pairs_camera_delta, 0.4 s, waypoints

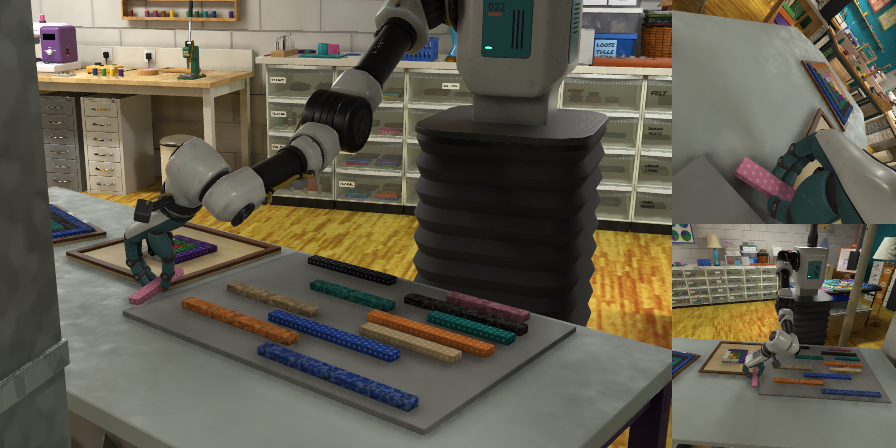R -284 87 1346, 7 90 42, -86 -16 48, 18, tips 15 30 124, 24 63 126, 6 63 125, -10 40 63, -21 39 57. Base. Camera 1316, 0 -96 -27

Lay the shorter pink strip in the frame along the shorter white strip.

position x=+0 y=-19 z=-4 grip=-15 thumb thumb_x=+1 thumb_y=+7 thumb_z=-2 index index_x=-1 index_y=-4 index_z=-1 middle middle_x=+0 middle_y=-4 middle_z=-1 ring ring_x=+0 ring_y=+0 ring_z=-4 little little_x=+1 little_y=+1 little_z=-3 | base forward=+0 left=+0 turn_left=+0.0
